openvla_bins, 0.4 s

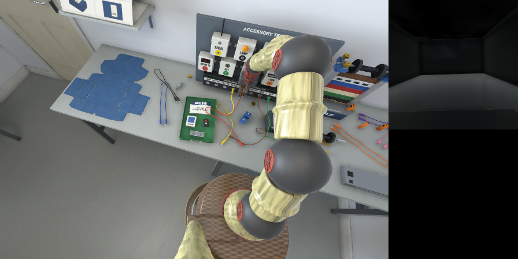R 294 -227 1027, 5 26 97, 96 26 -12, 10. Base. Camera 909, 0 -43 -90

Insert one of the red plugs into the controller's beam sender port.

128 128 128 128 128 128 43 128 128 128
